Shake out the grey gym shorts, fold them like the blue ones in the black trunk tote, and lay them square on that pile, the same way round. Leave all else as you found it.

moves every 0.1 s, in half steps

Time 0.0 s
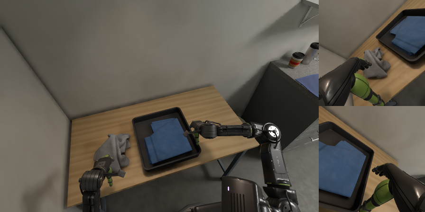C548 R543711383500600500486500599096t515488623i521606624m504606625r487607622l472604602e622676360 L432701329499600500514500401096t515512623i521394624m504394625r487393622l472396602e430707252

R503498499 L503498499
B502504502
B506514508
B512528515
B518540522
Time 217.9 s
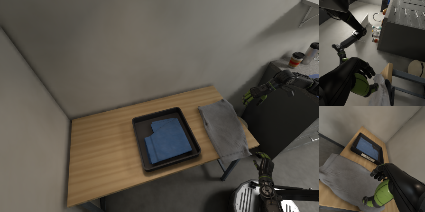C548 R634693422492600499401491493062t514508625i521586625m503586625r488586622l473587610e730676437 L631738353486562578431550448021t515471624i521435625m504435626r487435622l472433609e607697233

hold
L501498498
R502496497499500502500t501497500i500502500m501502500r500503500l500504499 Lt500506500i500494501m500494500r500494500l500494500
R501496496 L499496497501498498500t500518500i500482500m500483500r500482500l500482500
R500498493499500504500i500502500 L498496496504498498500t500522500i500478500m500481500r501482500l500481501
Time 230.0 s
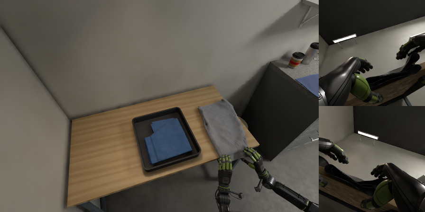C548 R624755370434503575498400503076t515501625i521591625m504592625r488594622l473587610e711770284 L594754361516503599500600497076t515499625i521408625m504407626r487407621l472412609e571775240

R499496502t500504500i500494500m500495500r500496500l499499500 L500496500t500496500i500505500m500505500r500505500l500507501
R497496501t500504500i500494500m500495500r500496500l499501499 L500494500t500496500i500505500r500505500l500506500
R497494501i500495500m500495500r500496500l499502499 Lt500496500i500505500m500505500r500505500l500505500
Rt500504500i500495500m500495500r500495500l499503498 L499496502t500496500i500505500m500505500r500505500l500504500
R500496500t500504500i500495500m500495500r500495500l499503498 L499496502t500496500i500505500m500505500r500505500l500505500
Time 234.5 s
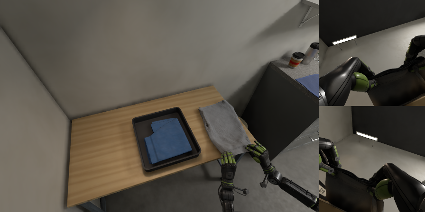C548 R623734370434504575498400503000t514536624i521551626m501550626r488547622l473588610e711753284 L594733361516504599500600496000t515463626i521448626m503448627r487453622l472451609e571758240

R498456499e501458498 L498456499e500458500
R498460499e500458500 L498458499e500458500
R500460500e501458498 L498458499e500458500
R501458498e503458499 L500458500e500458500
R501454498e503458499 L498456499e500458500
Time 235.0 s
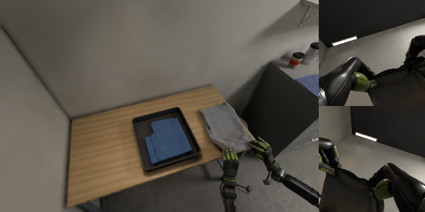C548 R623723370434504575498400503000t514536624i521551626m501550626r488547622l473588610e711742284 L594723361516504599500600497000t515463626i521448626m503448627r487453622l472451609e571747240

R500456500e500458500 L498458499e500458500
R500456500e500458500 L499456497e498458499
R498458499e500458500 L501458498e500458500
R499458497e501458498 L500458500e500458500
R501462498e500458500 L498462499e500458500
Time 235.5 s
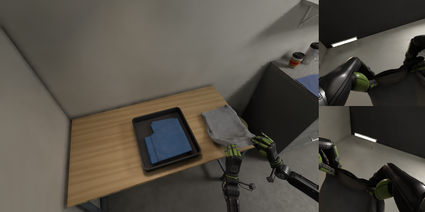C548 R623711370434504575498400503000t514536624i521551626m501550626r488547622l473588610e711731284 L594711361516504599500600496000t515463626i521448626m503448627r487453622l472451609e571735240

R501470498e500458500 L498470499e498460499
R498482499e502474501 L498482499e498474499
hold
hold
hold
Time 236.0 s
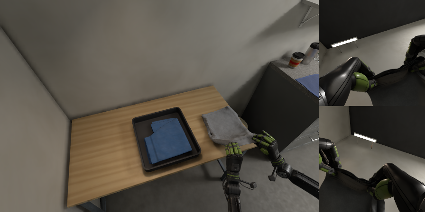C548 R623707370434504575498400503000t514536624i521551626m501550626r488547622l473588610e711725284 L593707362516504599500600496000t515463626i521448626m503448627r487453622l472451609e571730240

hold
R501496498
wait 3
R499496497 L501496496
R501494496 L502494494
R503492492498502499500 L501492491
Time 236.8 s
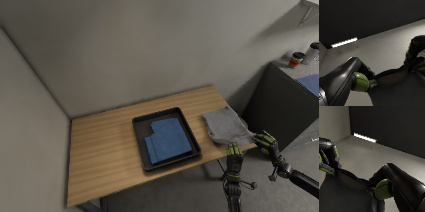C548 R623706370434504575498400503000t514536624i521551626m501550626r488547622l473588610e711725284 L594706361516503599500600497000t515463626i521448626m503448627r487453622l472451609e571730240

R503490488 L501490488498500499500
R504486483498500499500 L503488485
R505482482 L502484482497500501500
R506480480498500499500 L505480479
R507478478497500498500 L504480476496500499500
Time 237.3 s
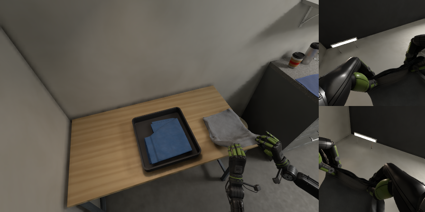C548 R625703365435506576497400505000t514536624i521551626m501550626r488547622l473588610e713725280 L595703357516506599500600494000t515463626i521448626m503448627r487453622l472451609e572730236

R508476474496500499500 L505478475
R509476472496500499500 L505476475497502498500
R507474471497500498500 L505474472496502499500
R506472473497500498500 L505474472494500498500
R508474474496500499500 L506476473
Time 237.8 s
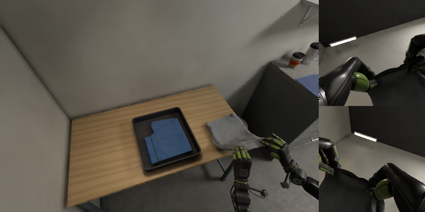C548 R627697358435510575495401510000t514536624i521551626m501550626r488547622l473588610e715724272 L597697350516510598501599489000t515463626i521448626m503448627r487453622l472451609e574728228

R507476476496500499500 L505476475496500499500
R507478476496500499500 L504476476496500499500
R506478477497500498500 L504478476497500498500
R507478478497500498500 L506480477497500498500
R507478478 L505478479
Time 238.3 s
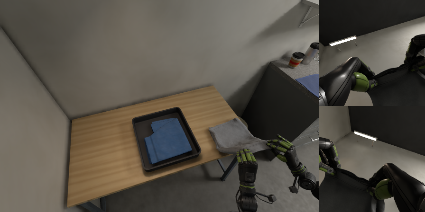C548 R629691352435514575494401513000t514536624i521551626m501550626r488547622l473588610e715723264 L599691343516514598503599486000t515463626i521448626m503448627r487453622l472451609e577727222

R506478480497500501500 L505478479497500501500
R505480482496502499500 L504480481496500499500
R504484483 L501482484
R503484485498500499500 L500484486498500499500
R504488491497500498500 L501490491497500498500
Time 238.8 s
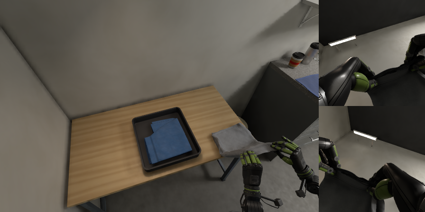C548 R630687347435517575493402516000t514536624i521551626m501550626r488547622l473588610e714722257 L600687339516516597503598483000t515463626i521448626m503448627r487453622l472451609e579725218

R502492497494500498500 L501492496494500498500
R501494503491500499500 L499494502491500499500
R497496508488500497500 L496494507488500497500
R495496514486500495500 L493496514486500495500
R494496520486500495500 L492496519485502494500
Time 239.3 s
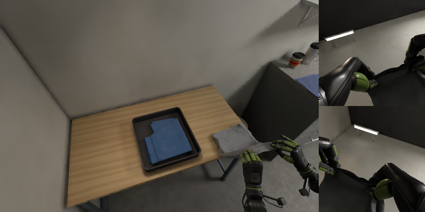C548 R629686349436526572491404526000t514536624i521551626m502550626r488547622l473588610e707723253 L600686340517526595506596473000t515463626i521448626m503448627r487453622l472451609e583725218

R493494524483500496500 L493496524485502494500
R493494529483500496500 L491496528483500496500
R494496530483500496500 L490496529485500497500
R493496532485500497500 L491496530486500495500
R491496530486500495500 L491496530485500494500e502510547
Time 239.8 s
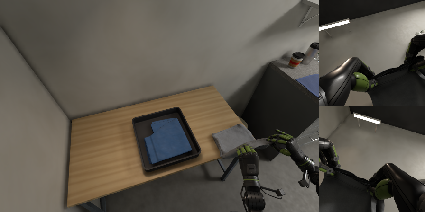C548 R627685356437538568487409540000t514536624i521551626m502550626r488547622l473588610e691728256 L598686347519538590510591459000t515463626i521448626m503448627r487453622l472451609e587728228

R491496530485500494500e454510536 L491496530483500496500e491510549
R493496529483500496500e462508542 L493498529483500496500t507450470e491508549
R493498529483500496500e465508544 L492498526483500496500e495506550
R492500526482500495500e473506547 L493498524483500496500e488506550
R493500524482500495500e484504552 L493500524482500495500e480504551
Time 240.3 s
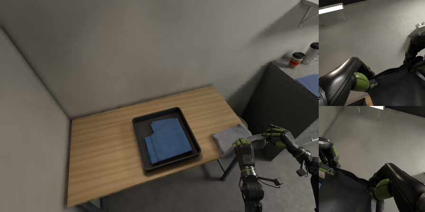C548 R625686363439552560483417554000t514536624i521551626m502550626r488547622l473588610e681730267 L595686355520551584514583446000t515463626i521448626m503448627r487453622l472451609e585730242

R493500524482500495500e493504556 L495502525480502494500e473502554
R495504525480500494500e501502559 L495504525482502495500e468500554
R495506525480500494500e506500559 L493506524482500495500e465498551
R493508524482500495500e508498559 L493508524481500496500e461494551
R493508522483500496500e507496553 L494510523482500495500e467492548
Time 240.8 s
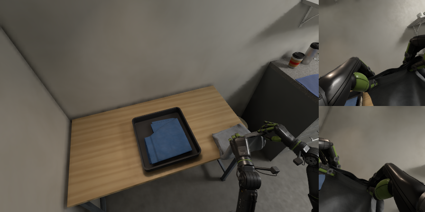C548 R623689370442564550479429567000t514536624i521551626m502550626r488547622l473588610e681730283 L593688361523564573517571432000t515463626i521448626m503448627r487453622l472451609e576730256

R494508523483500496500e505494549 L495510521483500496500e475492541
R495508518485500494500e504492544 L495508518485500497500e478490536
R496506517488500497500e506492538 L496506517486502495500e478490533
R495504514489500498500e509494533 L498506513488502497500e476492528
R498504511491500496500e510494531 L498506511491500499500e477492523
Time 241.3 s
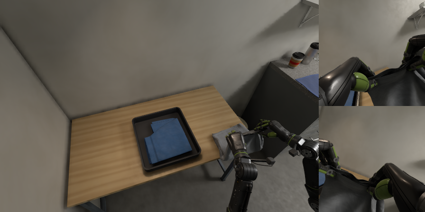C548 R622692375445572541477439576000t514536624i521551626m502550626r488547622l473588610e683728294 L592692366526572564520561423000t515463626i521448626m503448627r487453622l472451609e569727266

R497502508492500497500e514494526 L497502508494500498500e479492517
R498502506494500498500e514494522 L498502506494500498500e478492514
Re518494517 L499500504496500499500e478492511
R499500502498500499500e517496514 Le480494508
R500498500e510498510 L499498497498500499500
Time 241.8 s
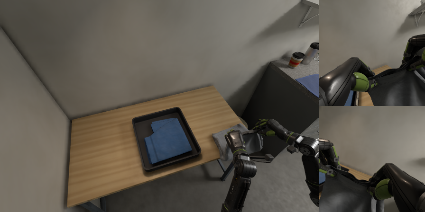C548 R622693377446575538476442578000t514536624i521551626m502550626r488547622l473588610e687727299 L592693368526574561520558421000t515463626i521448626m503448627r487453622l472451609e564725269

L499498497
hold
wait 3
R501496496
L501496496
hold
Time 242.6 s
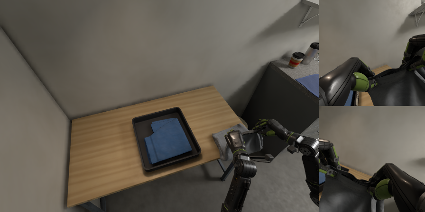C548 R622692376446575538476443578000t514536624i521551626m502550626r488547622l473588610e687727300 L592692368527575561521557421000t515463626i521448626m503448627r487453622l472451609e563725269

hold
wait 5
R500500500e507498507 L499500502e488496504
R499502504497500501500e514494515 L498502506497500501500e480494508
R497506512494500498500e515492520 L498506511496500499500e478490511
R493510517492500497500e514488526 L496510517492500497500e475488515
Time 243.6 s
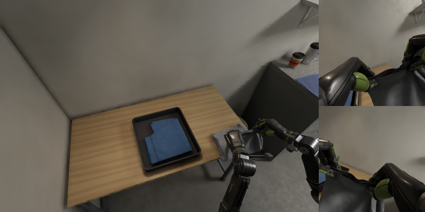C548 R621693378446576537476444579000t514536624i521551626m502550626r488547622l473588610e689726302 L591693369527576560521556420000t515463626i521448626m503448627r487453622l472451609e560724271

R491516523489500498500e519486532 L494516523491500496500e468484522
R493520529488500497500e520484538 L493522529488500497500e465480527
R492522533488500497500e510484536 L490524532485500497500e476482528
R490524532487500498500 L489526534485500497500
R490526532485500497500 L490526532486500495500
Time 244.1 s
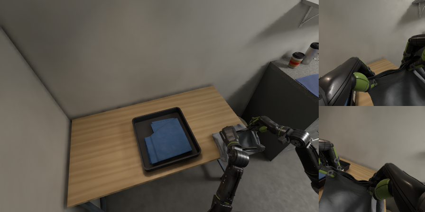C548 R619700386448581528474454585000t514536624i521551626m502550626r488547622l473588610e692722311 L589700377529581550523545414000t515463626i521448626m503448627r487453622l472451609e554720277

R491528530485500497500 L491528530486500495500
R491528530485500497500 L493528529486502495500e486482524
R493530529486500495500 L494530530486502495500e473476525
R491530528486500495500 L493532529485500497500e480478525
R489532527485500494500 L491532528485500497500
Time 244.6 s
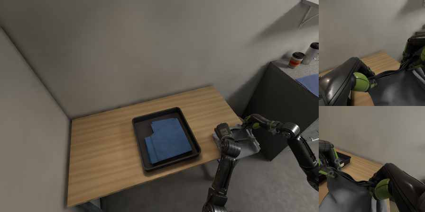C548 R617709394451586516473468591000t514536624i521551626m502550626r488547622l473588610e688719317 L586709386533586539524532408000t515463626i521448626m503448627r487453622l472451609e550715284

R490534525483498496500 L492532526485500497500
R492534526485500497500e501482527 L495534525486500495500
R494534527486500495500e509478533 L495536525485500494500
R495534525486500495500e500478529 L495534525485500494500e496480527
R493534524483500496500 L495534525485500497500e485472529
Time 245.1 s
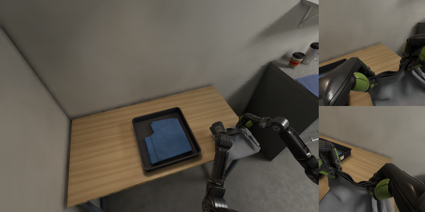C548 R615719402455589503472483594000t513536624i521551626m502550626r488547622l473588610e687714324 L585719393537589526525517405000t515463626i521448626m503448627r487453622l472451609e551711290

R491534523483500496500 L493534524485500497500e490472529
R491536523485500494500 L493536524482500495500e496472531
R493534522485500494500e487474530 L494534523482500495500e496468534
R493534522483500496500e495468533 L495534521483500496500e503472531
R495532521483500496500e490470529 L496532519485500497500
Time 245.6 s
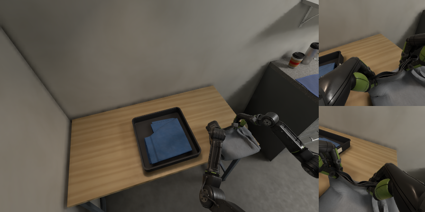C548 R612730408459591488471499596000t513536624i521551626m501550626r488547622l473588610e684708331 L582730400540591512526501403000t515463626i521448626m503448627r487453622l472451609e549704298

R497526515488500497500 L497526515488500497500
R496518509491500496500 L497520512489500498500
R497512505494500498500 L497512508494500498500
R498506503496500499500 L499506502496500499500
R500502500
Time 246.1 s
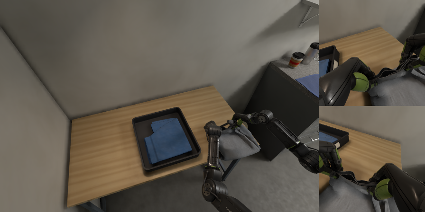C548 R612736411461590480471508595000t513536624i521551626m501550626r488547622l473588610e680704335 L581735403543590504526492404000t515463626i521448626m503448627r487453622l472451609e552700302

L501498498
hold
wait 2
R499500502 L499500502
R498504506 L499504504
R496506509498500499500 L499508509498500499500
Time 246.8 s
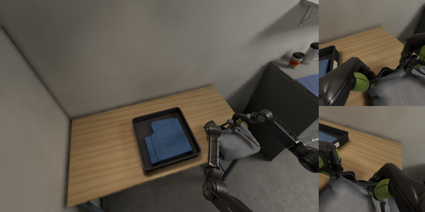C548 R612736412461590480471509595000t513536624i521551626m501550626r488547622l473588610e679703335 L581736404542591504526492404000t515463626i521448626m503448627r487453622l472451609e553700303

R497508512 L497510512497500498500
R497512512498500499500 L495510514
R497512512498500499500 L497510515498500499500
R495510514498500499500 L498512513
R495510514 L497510512498498499500
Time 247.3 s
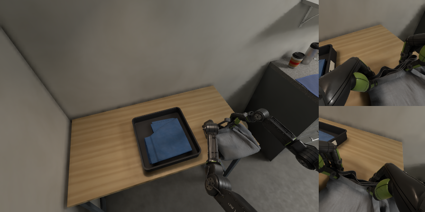C548 R610740416462590478471511595000t513536624i521551626m501550626r488547622l473588610e675700338 L580740408543590501525489404000t515463626i521448626m503448627r487453622l472451609e556696307

R498506511498500499500 L498508511
R498504506 L498506506
L499502502500500500500
hold
hold
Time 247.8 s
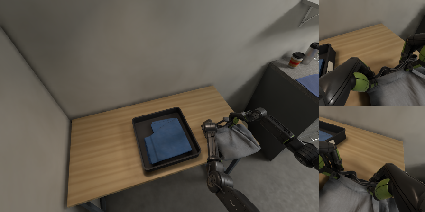C548 R610741418463590478471512595000t513536624i521551626m501550626r488547622l473588610e673697339 L580742410544590501526488404000t515463626i521448626m503448627r487453622l472451609e558694309

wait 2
R501498498i497473486 Lt507451471i497527486m502517490
R500498500t506531485i498485493m503495496r499508501l499501500 Lt504465483i498516493m501507495r499492501l498493501
R499498502t503503498i500508500m502513500r498521501l500494501 L500496500t501496496i500491500m500489498r499480501l498484502
R496496502502500501500t501482500i499522501m501522500r499525500l500492500 L499496502t500518499i500478500m500474501r498472500l500472500
R498496503t500477501i496526500m501524500l501491500 L499496504502500501500t500524499i502478499m501479499r500478499
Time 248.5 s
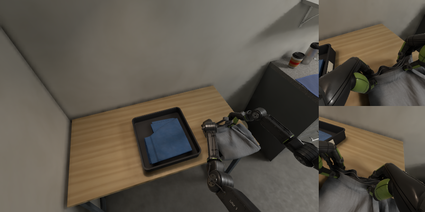C548 R610742419462590478471511595010t515535623i523559626m503561626r486564623l472582610e672697340 L580741410544590501526488404010t516463623i520439626m503437626r486435623l470435611e558694310

R499496504503500499500t500476501i497524498m501518500r501509499l501497499 L497496505t499525500i501480498m501484499r501488499
R498496506503500499500t500490500i498510498m501508499r501508499l500500499 L498494506504500501500t500511500i500492499m500495498r502495499l502494499
R498494506t500498500i499502500m500502500 L498494506t500502500
R499494504503500502500t500502500 L498496503502500501500
R498496503l500501500 L498494503i500501500r500499500
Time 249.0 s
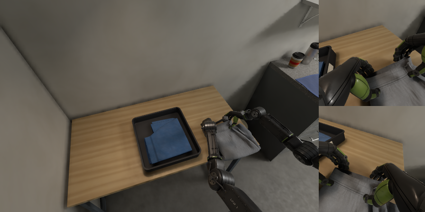C548 R609741421462590480471509595048t515515624i521579626m504578625r488578621l472580609e671695341 L579741413543590503526491404048t515485624i521422625m504422625r488422621l473420609e559692311

R499496504 L498494503503500502500
R498492503503500499500 L499492504
R499492502504500501500 L499492502503500499500
R499494502 L500492500503500499500
R501492503502500501500 L499492502
